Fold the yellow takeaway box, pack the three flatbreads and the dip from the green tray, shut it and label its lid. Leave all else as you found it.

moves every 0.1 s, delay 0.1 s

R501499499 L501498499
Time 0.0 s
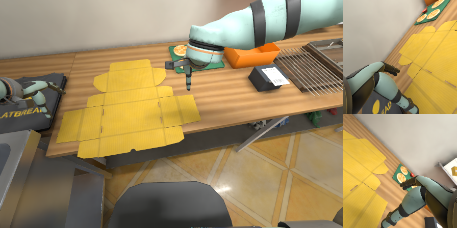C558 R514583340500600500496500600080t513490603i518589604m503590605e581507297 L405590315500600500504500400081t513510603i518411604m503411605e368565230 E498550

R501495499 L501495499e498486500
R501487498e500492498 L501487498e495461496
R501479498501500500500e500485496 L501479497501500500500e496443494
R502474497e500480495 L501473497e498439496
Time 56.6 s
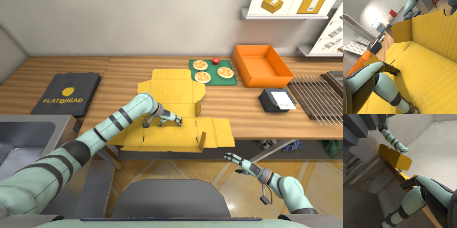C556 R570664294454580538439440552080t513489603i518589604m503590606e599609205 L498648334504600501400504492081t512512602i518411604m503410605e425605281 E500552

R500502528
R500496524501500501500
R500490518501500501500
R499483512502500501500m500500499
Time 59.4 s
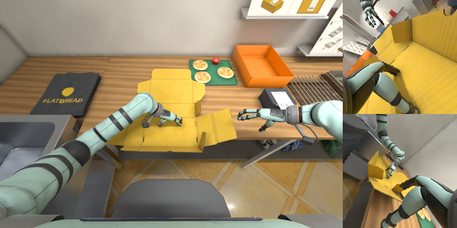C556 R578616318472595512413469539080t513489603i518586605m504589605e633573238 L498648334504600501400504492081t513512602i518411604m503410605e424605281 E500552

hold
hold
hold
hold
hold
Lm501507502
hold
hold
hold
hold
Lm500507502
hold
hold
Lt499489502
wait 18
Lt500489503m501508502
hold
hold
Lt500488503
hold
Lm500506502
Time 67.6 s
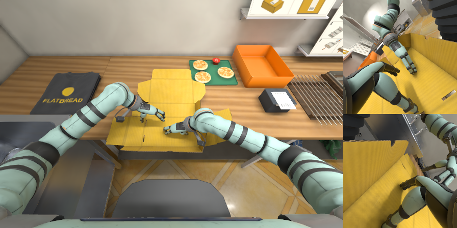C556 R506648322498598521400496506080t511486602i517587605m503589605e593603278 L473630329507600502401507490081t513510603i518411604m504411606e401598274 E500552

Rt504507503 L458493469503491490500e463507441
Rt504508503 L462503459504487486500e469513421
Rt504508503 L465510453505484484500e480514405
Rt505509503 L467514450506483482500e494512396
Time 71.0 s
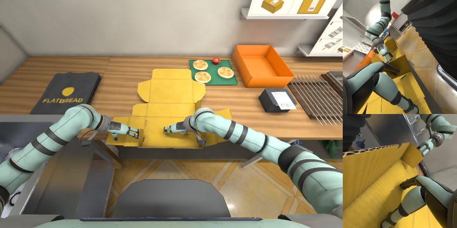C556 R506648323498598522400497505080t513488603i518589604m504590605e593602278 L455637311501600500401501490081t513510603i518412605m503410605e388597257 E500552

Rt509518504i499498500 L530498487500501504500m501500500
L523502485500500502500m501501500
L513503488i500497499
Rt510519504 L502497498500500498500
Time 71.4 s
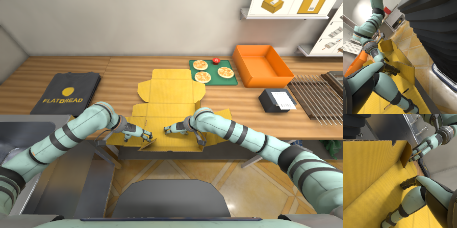C556 R506648323499598522400497505080t513488603i517589604m504590605e593602279 L466637307494600500401494492081t513510603i517412605m504409605e391599260 E500552

L493491507i501498499
Ri500497501 L494493508
Ri500496501m500496502 L498497504
Rt510519504i500494502
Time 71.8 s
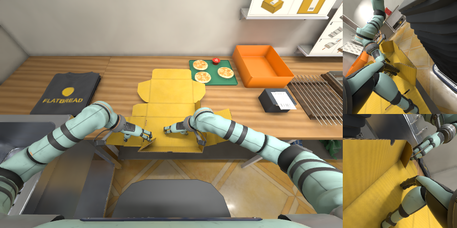C556 R506648323499598522400498505080t513488603i517589604m504591605e593602279 L465634308496600500400496492081t513510603i518410604m504410605e390598260 E500552

Rt510520504i500493502m499495502
Ri500492502
Ri500491502
Ri500491502
Ri501490502m499495501 L500500500
Rt510521504i501489502
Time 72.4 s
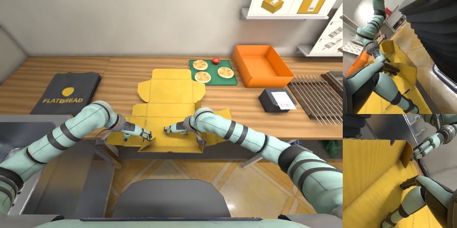C556 R506648323498598521400497505080t513488603i517586605m504590606e593602279 L464634308496600500400496492081t513510603i518410604m504410605e390598260 E500552

Ri501488502 Li500501500
Ri501488503m500495500
Rt510522504m500496500 Li500502500
Li500503501
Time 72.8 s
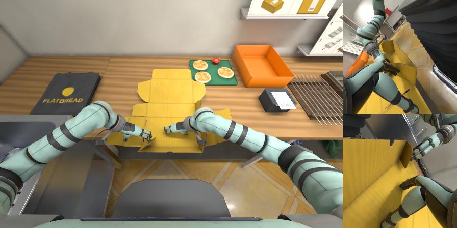C556 R506648323498598521400497505080t513488603i517586605m503587606e593602279 L464635308496600500400496492081t513510603i518411604m504410605e390598260 E500552

Rt509522504 Li500504501
Rt509522504m500499500 Li500505502
Rt509523504 L497495503500499498500t500491501i500510502m500505500
Rm501500500 L487481510500498494500t500486501i500512501m500511500
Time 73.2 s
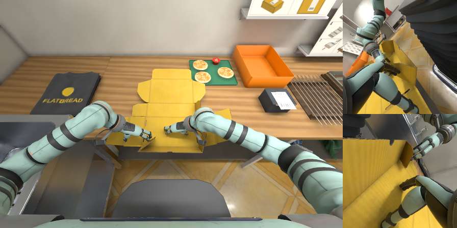C556 R506648323498598521400497505080t513488603i517586605m503587605e593602279 L464634308497600500400497491081t513509603i517417606m504411605e389597260 E500552

L479471517501496491500t500484501i500511500m500514501e487488493
Rm501501500 L477474526502494487500t500492500i500507499m500513500e491494491
L480483534502493484500t500494500i500502499m500506500e498502492
Rt509523504m501502500 L484494543503491482500i500501500m500505500e509512497
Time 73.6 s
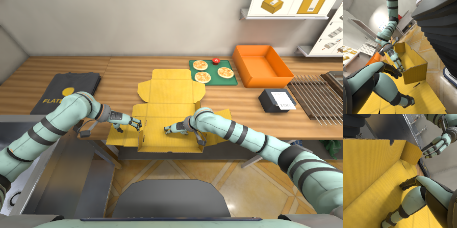C556 R506648323498598521400497506080t513489603i517587605m503587605e593602279 L455624319516599503403516483056t513495604i517429605m504426605e386595257 E500552

L487503550505489481500t500494500i500502500m500501500e518520501
Rt509524504m500502500 L488508552506488481500t500499500i500501500
Rm500502499 L489511552506486481500m500502500
L489515551507482483500t500501500
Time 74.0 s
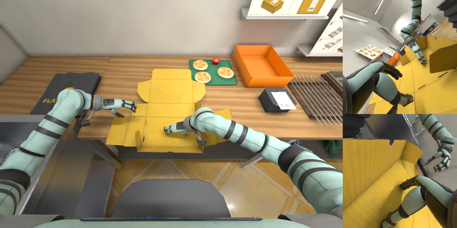C556 R506648323498598521400497506080t513489603i517586605m504589605e593602278 L450626341542589515416545470051t513492604i517430605m504427605e395603260 E500552

Rm500502500 L489518550508479484500
Rm500500501 L489519548509477485500
L491518541508479488500
Rm500499500 L496512523504487494500
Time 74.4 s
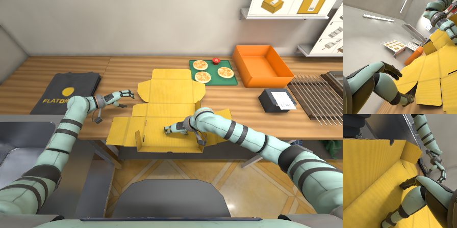C556 R506648323498598521400497506080t513489603i517587605m504590606e593602278 L445633361553575540440566454051t513492604i517429605m504429605e410610264 E500552

Rt509523504i501487502 L500504508
hold
Rt509522504
Rt508522504 L501504501
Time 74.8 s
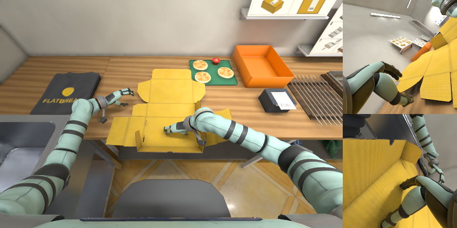C556 R506648323498598521400497506080t513489603i517587605m504590605e593602279 L445634363552574543443567452051t513492604i517429605m504429605e411611264 E500552

Rt508521504 L503514504
L506522507
Rt508520504 L510521506
L514514504
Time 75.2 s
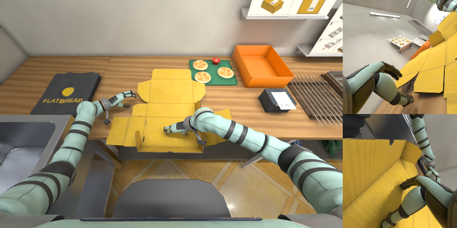C556 R506648323498598521400497506080t513488603i518586605m504590605e593602278 L448642365552574543443567453051t513492604i517429605m504429605e416612267 E500552

Rt508519504 L517506501500501501500
L518498499500503501500
Rt508518504 L516492497499506501500
L514485495499509502500
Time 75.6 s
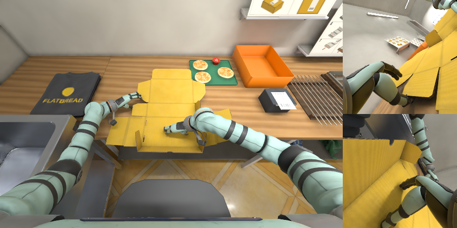C556 R506648323498598521400497506080t513488603i518586605m504590605e593603278 L455642365553575540440566455052t511494604i517429605m504429605e418612269 E500552

Rt508518504 L514479492499514503500
L516476490498518504500
Rt508518504 L520478490497519505500t502498501
Rt507517504 L525481490496519507500
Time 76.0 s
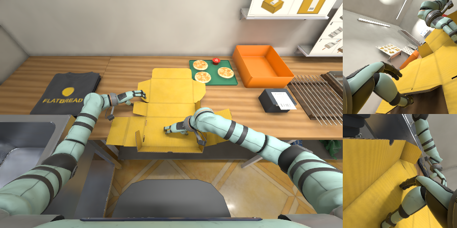C556 R506648323498598521400496506080t513488603i518586605m504590605e593603278 L462633360556579525427561470052t512493604i517429605m504429605e415607274 E500552

L530486492496518510500
L534493494496515512500t502497500
Rt507516504 L535500497496509514500
Ri502488503 L534507500497505514500
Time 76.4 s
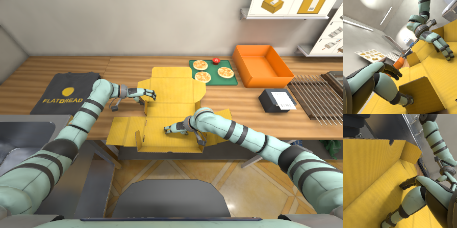C556 R506648323498598521400496506080t513488603i518586605m504590605e593603278 L476631357544589509412545483051t513493605i517429605m504429605e418601283 E500552

L531513502498502514500
L526516503498500513500
L519515503498500510500t500498500
Rt507515504 L509509503499500505500
